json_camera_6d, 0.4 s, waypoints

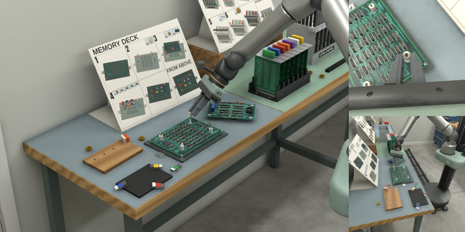R 66 -17 1979, -60 77 21, -30 -45 84, 11. Base. Camera 1004, -2 -88 -48
{"arm": {"position": [0.066, -0.017, 1.979], "rotation": [-0.743, -0.442, -0.502, -0.298, -0.454, 0.840], "gripper": 0.011}, "base": [0.000, 0.000, 0.000]}

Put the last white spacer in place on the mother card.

{"arm": {"position": [0.064, -0.007, 1.984], "rotation": [-0.805, -0.350, -0.479, -0.298, -0.459, 0.837], "gripper": 0.000}, "base": [0.000, 0.000, 0.000]}
